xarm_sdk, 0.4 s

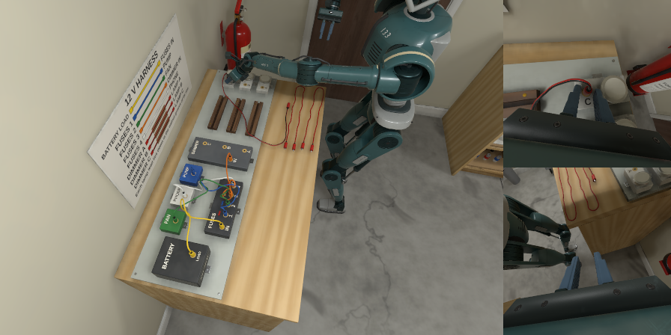R 305 -277 146, 5 62 -79, 100 -9 -1, 26. L 717 21 54, 58 -21 -79, -33 -94 0, 25. Base. Camera 378 1076 1019, 11 -52 -85, -98 -22 1
right.set_servo_cartesian([305.3, -277.3, 146.5, -179.0, -38.2, 84.1])
right.set_gripper_position(204)
left.set_servo_cartesian([716.6, 21.0, 53.6, 179.8, -38.0, -19.2])
left.set_gripper_position(191)
base.move(0.0, 0.0, 0.0)

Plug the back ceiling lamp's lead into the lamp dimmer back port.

right.set_servo_cartesian([305.1, -277.0, 146.2, -179.0, -38.2, 84.1])
left.set_servo_cartesian([714.4, 21.6, 57.5, 179.9, -37.8, -19.2])
left.set_gripper_position(203)
